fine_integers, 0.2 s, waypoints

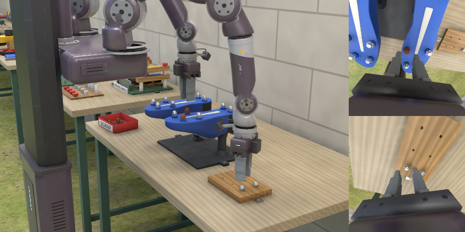R 338 -374 73, 0 0 -100, 87 50 0, 30. L 342 -45 234, 0 -1 -100, 0 -100 1, 30. Base. Camera -439 -1363 641, 46 84 -30, 87 -49 -1
33765,-37394,7323,-15770,-27168,-45,2993,34204,-4490,23397,31309,32,-40,2975,0,0,0

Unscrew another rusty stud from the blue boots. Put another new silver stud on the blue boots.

33750,-37254,7310,-15765,-27170,-44,2993,34205,-4367,23367,31311,30,-37,2975,10,9,2
